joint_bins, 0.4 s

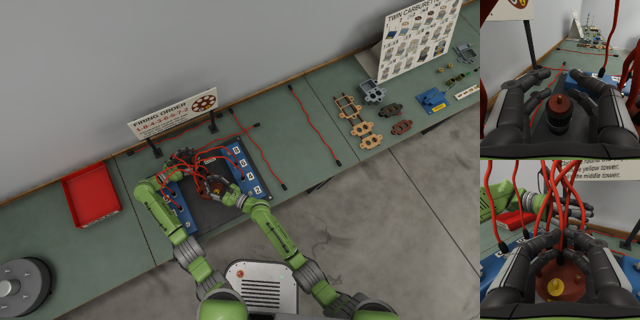R joints -41 -6 52 57 56 -37 53, 522 308 155, 44 88 -17, 89 -45 0, 1, tips 19 -5 146, 18 12 149, -18 11 146, -18 -10 145. L joints 43 17 41 36 114 -107 39, 638 382 153, 71 -69 -17, -70 -72 0, 28, tips 18 22 147, 18 -22 147, -18 -22 146, -18 22 147. Torso joints 620. Base. Camera 223 187 1354, 32 0 -95, 7 -100 3

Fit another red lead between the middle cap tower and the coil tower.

128 128 128 128 128 128 128 0 128 128 128 128 128 128 128 128 128 128 128 128 127 127 129 129 127 129 129 28 128 123 128 128 133 128 128 132 128 128 123 128 128 128 128 128
